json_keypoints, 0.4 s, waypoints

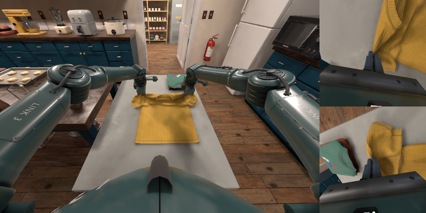R 696 -176 865, 38 -2 -93, -93 -3 -38, 3. L 693 109 864, 37 1 -93, -93 -1 -37, 4. Base. Head 0 44. Camera 111 0 1304, 72 0 -70, 0 -100 0
{"right": {"points": [650.8, -173.6, 975.8, 706.8, -175.2, 869.0, 685.2, -176.0, 860.2]}, "left": {"points": [647.7, 108.2, 975.0, 681.6, 109.1, 859.3, 703.5, 109.3, 868.1]}, "base": [0.0, 0.0, 0.000], "head": [0.000, 0.768]}

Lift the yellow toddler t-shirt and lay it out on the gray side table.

{"right": {"points": [662.5, -173.7, 952.9, 724.4, -175.2, 849.6, 706.5, -175.9, 840.8]}, "left": {"points": [659.2, 107.5, 952.2, 702.6, 108.4, 839.9, 720.5, 108.5, 848.6]}, "base": [-0.2, 0.0, 0.000], "head": [0.000, 0.771]}
